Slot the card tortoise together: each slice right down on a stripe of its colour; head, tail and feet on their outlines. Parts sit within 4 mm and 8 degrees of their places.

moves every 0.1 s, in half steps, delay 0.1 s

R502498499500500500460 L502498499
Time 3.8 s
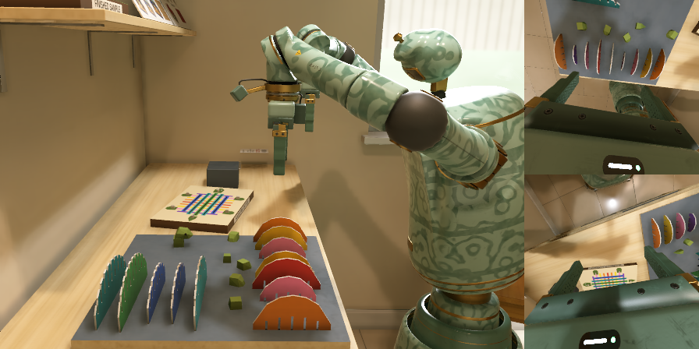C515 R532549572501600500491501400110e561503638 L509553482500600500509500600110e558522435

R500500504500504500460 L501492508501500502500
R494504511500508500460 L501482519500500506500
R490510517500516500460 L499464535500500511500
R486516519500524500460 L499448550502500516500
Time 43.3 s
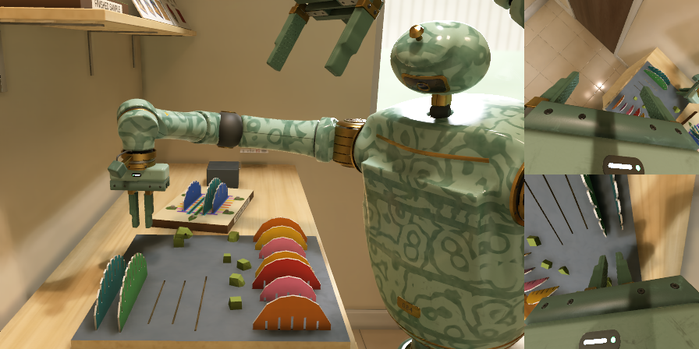C515 R438589486501600500400501502016e479546548 L510502399455585472449500586110e586492379

R474500396499496503500
R475498400499496503500
R479500416499496503500
R485504441
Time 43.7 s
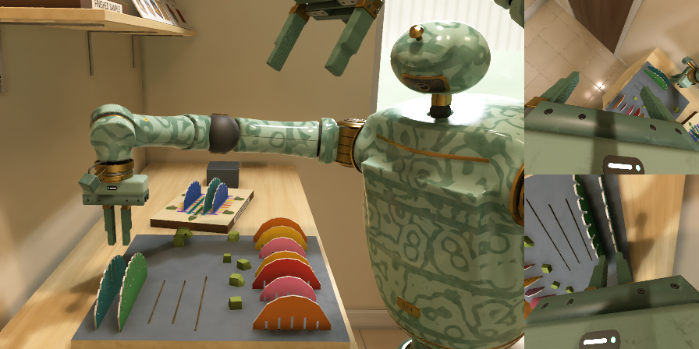C515 R432589463501600500400501499016e476544524 L510502399455585472449500586110e586492379

R489506468
R494502490
hold
R501498502
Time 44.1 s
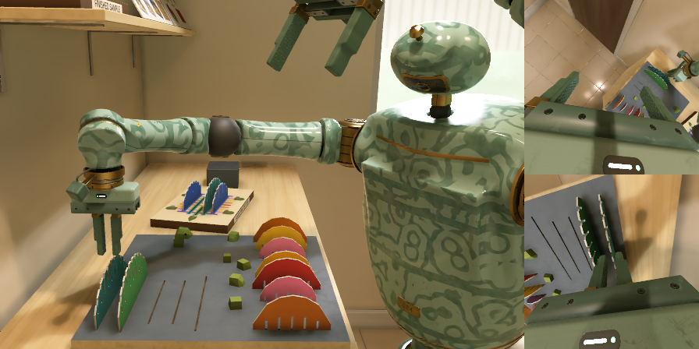C515 R431590457500600500400500499016e477544513 L510502399455585473449500586110e586492379

hold
R501504502
R501512502502498499500
R502522499
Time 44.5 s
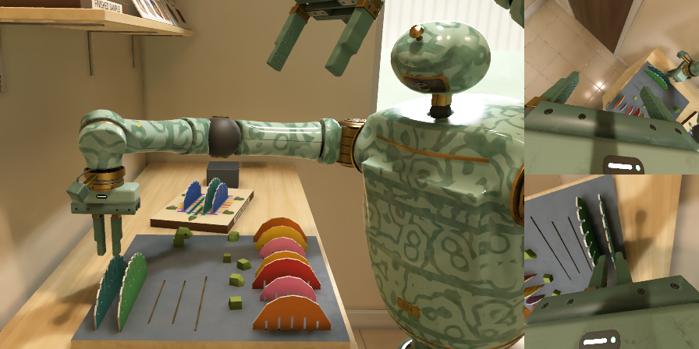C515 R431591457500600500400500499016e477544513 L510502399455585473449500586110e586492379

R502530499
R500530500
R501524502
R501516502
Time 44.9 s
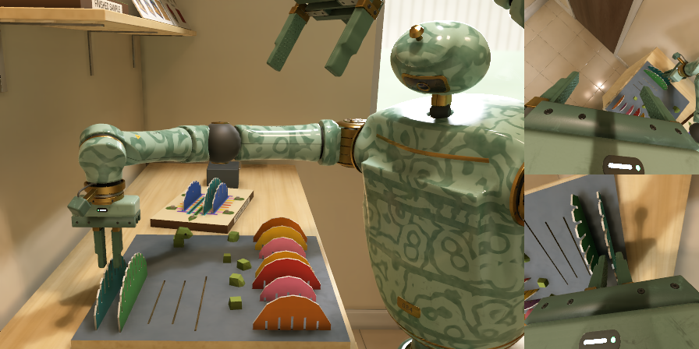C515 R431598457500600501400500498016e477547513 L510502399455585473449500586110e586492379

hold
hold
hold
R502498499500500500484
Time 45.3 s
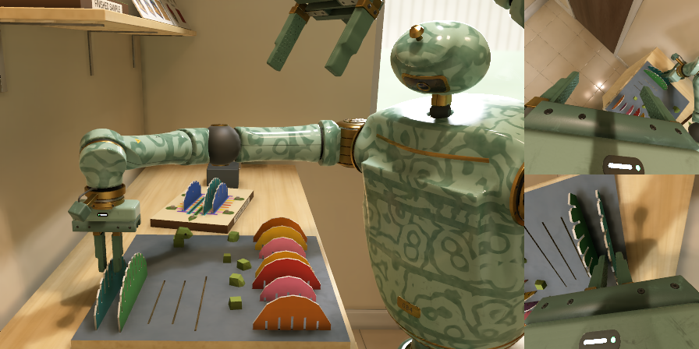C515 R431599457500600500400500498016e477548513 L510502399455585473449500586110e586492379

hold
hold
hold
R501490502
R501472502
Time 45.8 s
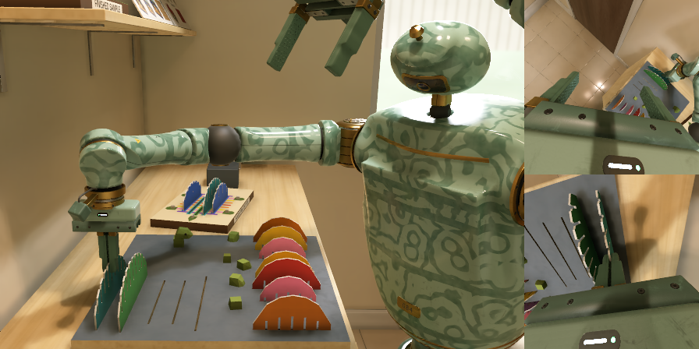C515 R431599457500600501400500498002e477548513 L510502399455585473449500586110e586492379

R504450509
R505432524
R509430548
R515444576499504498500
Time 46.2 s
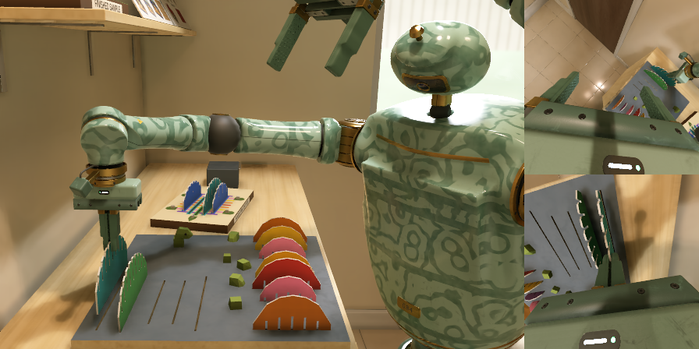C515 R431587460500600500400500498002e477543515 L510502399455585473449500586110e586492379

R517464597
R518482605502504499500
R519494607502506499500e510508601
R519502607e518514598
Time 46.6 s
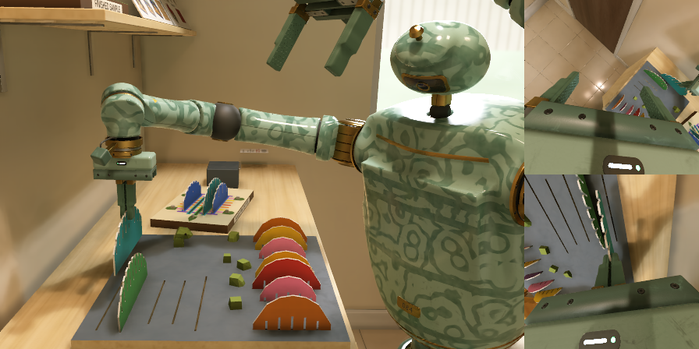C515 R434581481500600500400500501002e477539536 L510502399455585473449500586110e586492379

R519506607502504499500
R520504608504506499500
R520504608
R517504607502504499500
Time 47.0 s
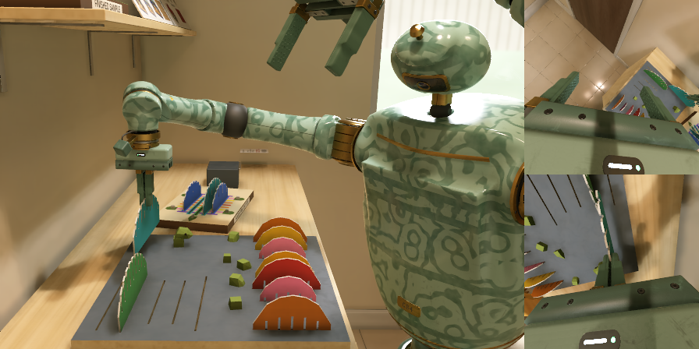C515 R438581504500600502400500505002e482541557 L510502399455585473449500586110e586492379

R517506607502506499500
R519504607502506499500
R519504607502504499500
R518504605502504499500
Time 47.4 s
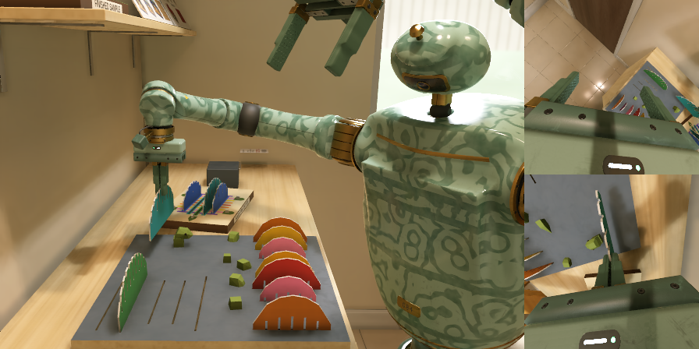C515 R441582527500600502400500508002e492543574 L510502399455585473449500586110e586492379

R518504605502506499500
R517504607
R517504607502504499500
R518504605502506499500
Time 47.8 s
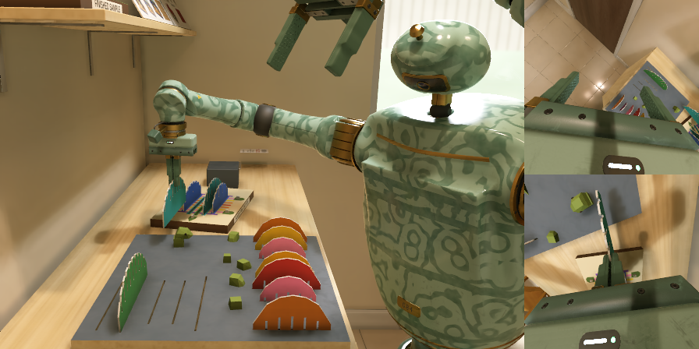C515 R445584551500600503401500511002e503546587 L510502399455585473449500586110e586492379

R518504603502506499500
R518504605502504499500
R519504607502504499500
R517502607502504499500e537512522
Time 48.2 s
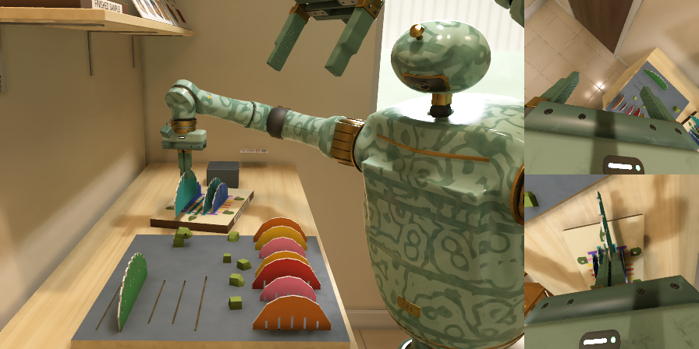C515 R449585574501600503401501515002e514548594 L510502399455585473449500586110e586492379

R518504603504504499500e529508514
R516506595504506499500e529494512
R512512577e525484509
R507520551
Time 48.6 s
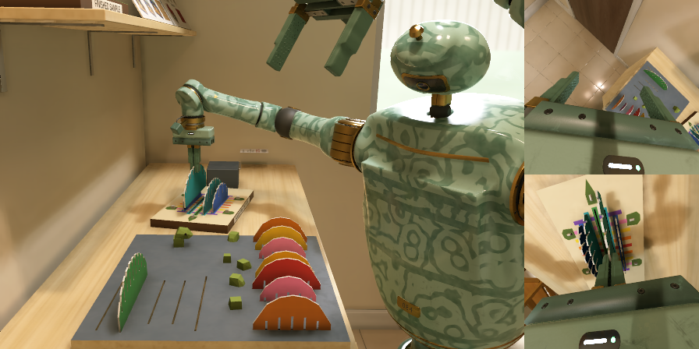C515 R452586595502600504402501519002e521549598 L510501399455585473449500586110e586492379

R503518525501500502500
R501508508
hold
hold
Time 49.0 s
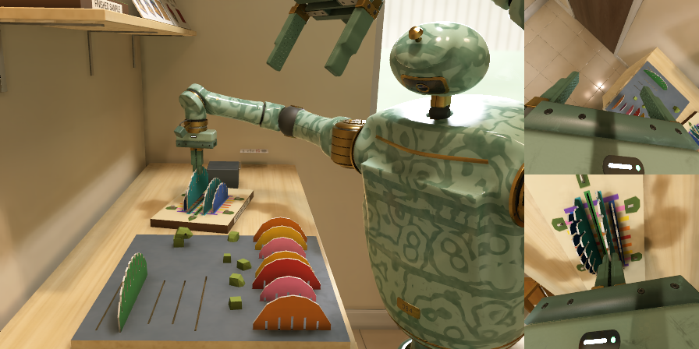C515 R453589601502600505402501519002e524548599 L510502399455585473449500586110e586492379

hold
R503510497
R507518495
R506514498
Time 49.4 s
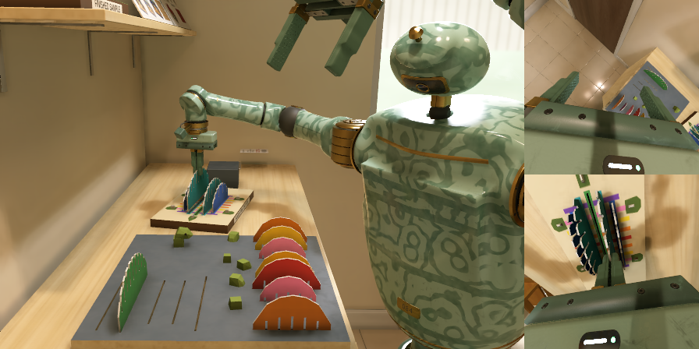C515 R453591600502600505402501519002e524548599 L510502399455585473449500586110e586492379

R504508500
R500504500
R498502501
R499504498502500499500
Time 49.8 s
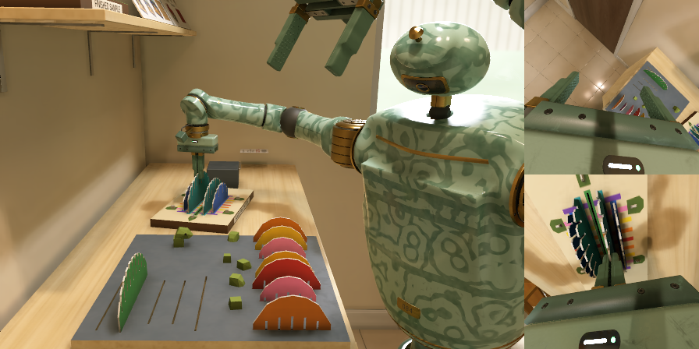C515 R453593600502600505402501519002e525549600 L510502399455585473449500586110e586492379

R501504497
hold
hold
R502500499498500501500
R501502497
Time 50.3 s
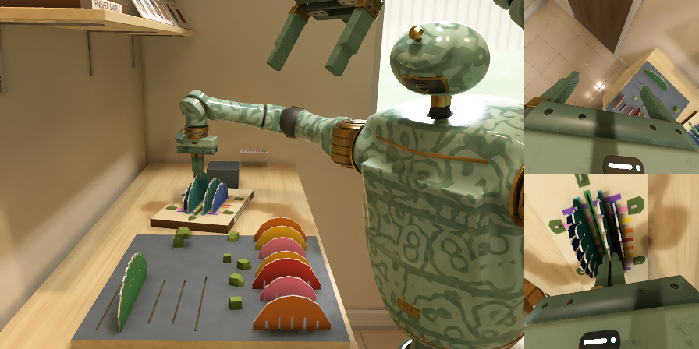C515 R453593600502600505402501519002e525549600 L510502399455585473449500586110e586492379

R500506500494500502500
R501508502492500501500
R501510502
R501512502
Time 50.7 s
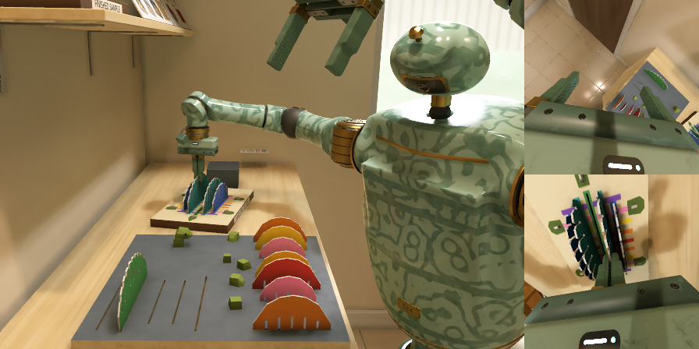C515 R453595600501600502402501519002e525549600 L510501399455585473449500586110e586492379

R503512501498500501500
R503508501
R500504500
hold
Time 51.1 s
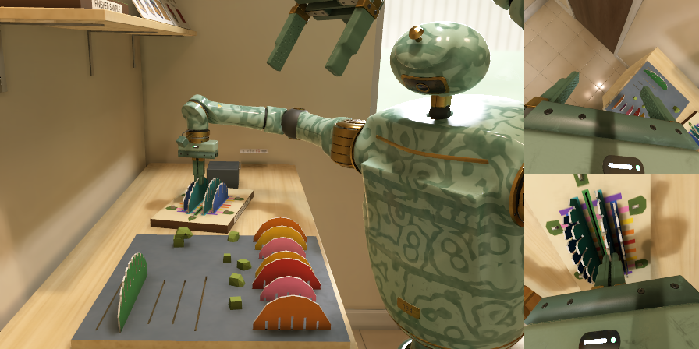C515 R453597601501600501402501519002e526550600 L510502399455585473449500586110e586492379

hold
R502502499500500500514
hold
hold
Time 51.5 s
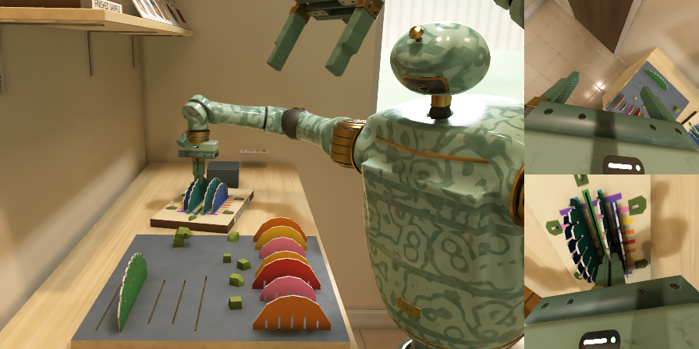C515 R454597600501600500402501519015e526550600 L510502399455585473449500586110e586492379

hold
R500496500
R500480500
R500464496
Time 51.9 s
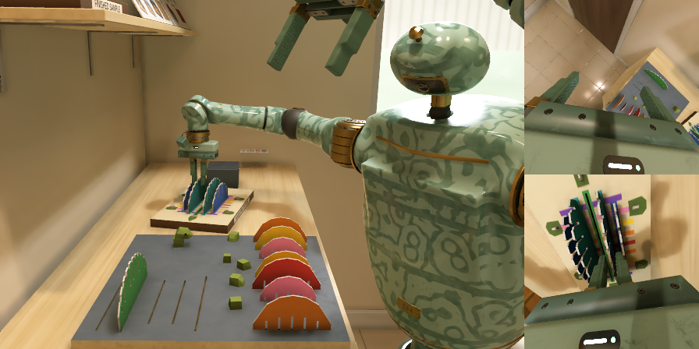C515 R453597600501600500402501519016e526550600 L510502399455585473449500586110e586492379

R498456468
R496460437502498499500
R493476412500496500500
R491492398500496500500
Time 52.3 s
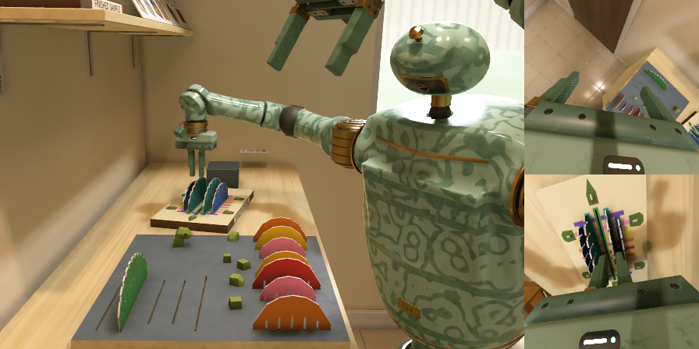C515 R453589591501600501402501518016e524548599 L510502399455585472449500586110e586492379

R491500392500496500500
R490500390500494500500
R490500390
R490500390498496501500
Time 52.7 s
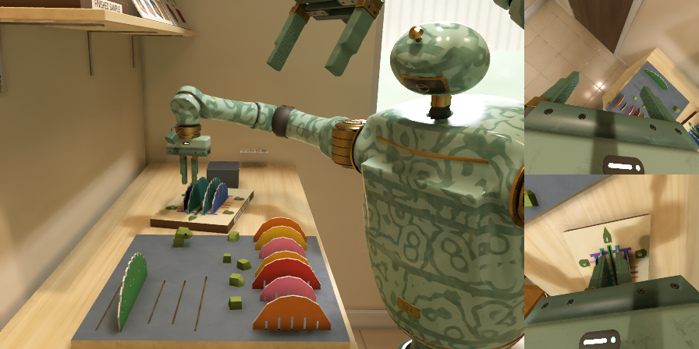C515 R451589567501600502401501514016e517548596 L510502399455585472449500586110e586492379

R491500392498494501500
R491500392498494501500
R491500392497496499500e442496457
R491498392499496498500e441488450
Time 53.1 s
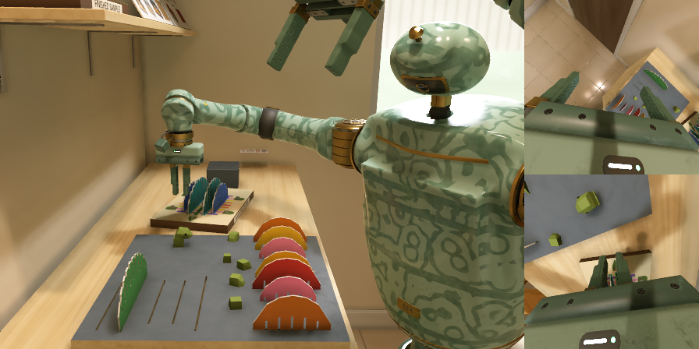C515 R449589543501600501401500511016e506548589 L510502399455585472449500586110e586492379

R491498392498494501500e443490443
R490498390499494503500
R491500392498496501500
R491500392498496501500
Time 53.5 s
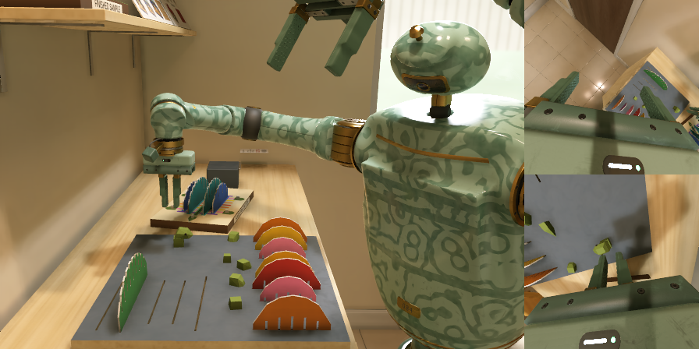C515 R447589519500600501400500507016e493546577 L510502399455585472449500586110e586492379

R491500392500494500500
R491500392500494500500
R491500392498496501500
R489498392498496501500
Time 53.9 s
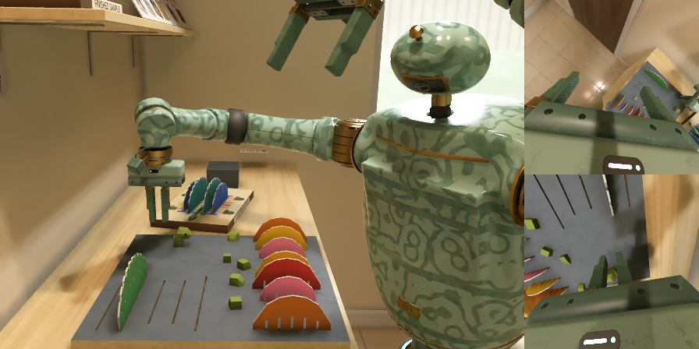C515 R445589495501600501400501504016e482546559 L510502399455585472449500586110e586492379

R489498392499494503500
R491500392499494503500
R491500396498496501500
R490500405498496501500
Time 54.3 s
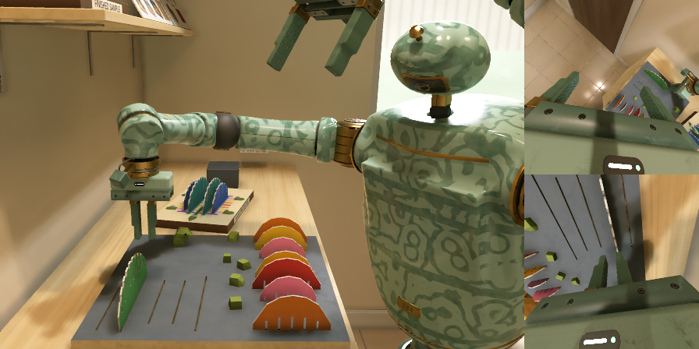C515 R443590471501600501400501500016e476545538 L510502399455585472449500586110e586492379

R493502428
R496506452
R497504477
hold
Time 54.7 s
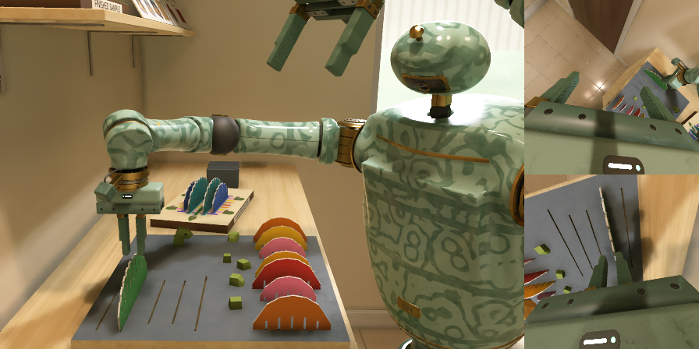C515 R442591457501600501400501498016e476544521 L510502399455585473449500586110e586492379

hold
hold
R499512503
R497526503501498502500
